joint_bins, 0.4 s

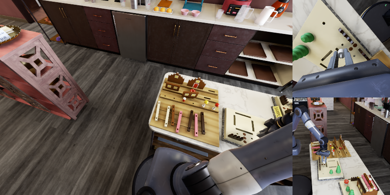R joints 43 49 78 0 53 76, 431 -342 105, 0 0 -100, -87 48 0, 21. Torso joints 537. Base. Camera 8 179 752, 53 21 -82, 37 -93 0

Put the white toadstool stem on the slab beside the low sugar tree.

154 155 83 128 146 102 42 128 128 128 128
